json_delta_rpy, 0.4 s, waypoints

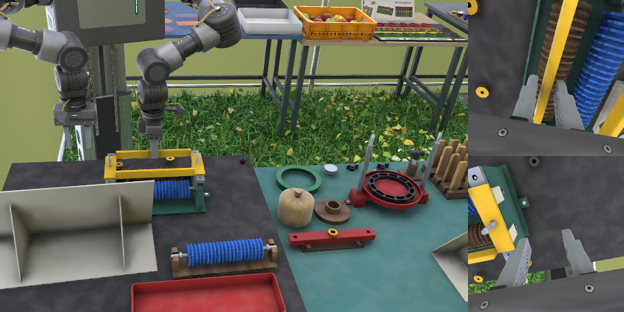R 413 -198 198, 0 0 -100, -31 -95 0, 40. L 448 16 140, 0 0 -100, 95 -30 0, 21. Base. Camera 1657 -413 957, -72 43 -54, 47 88 7

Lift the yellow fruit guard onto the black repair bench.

{"right": {"position": {"x": -0.3, "y": -1.1, "z": -0.1}}, "left": {"position": {"x": -0.3, "y": -0.5, "z": 0.2}, "rotation": {"roll": 0.0, "pitch": -0.1, "yaw": -0.1}, "grip": 0.00}}
